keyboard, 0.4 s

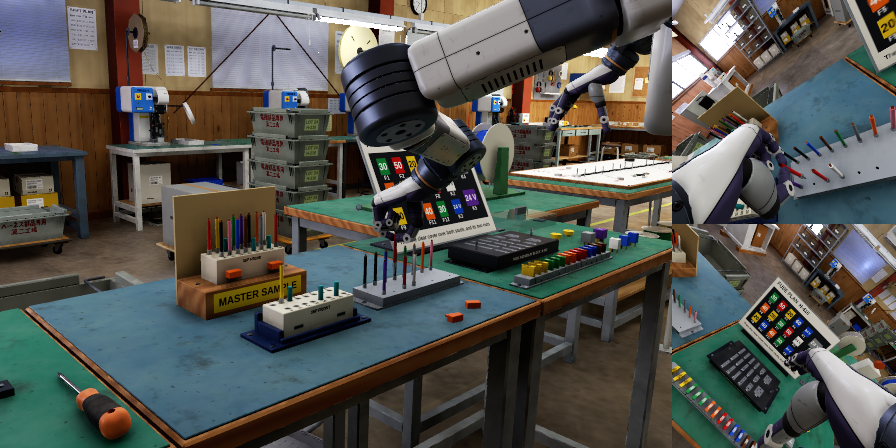R 547 51 1380, 0 100 0, -80 0 59, 96, tips 15 -12 123, 21 106 124, 4 106 125, -13 107 122, -28 104 102. L 110 260 1087, -7 100 5, 83 9 -55, 0, tips 18 -38 105, 19 -54 107, 7 -43 67, -10 -40 59, -21 -40 54. Base. Camera 372, 0 20 98, 100 -2 0

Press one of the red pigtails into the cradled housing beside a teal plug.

L> a46 r34 s53 thumb 0 2 2 index 0 -2 2 middle 0 -1 -4 ring 0 -2 -3 little 0 -1 -1
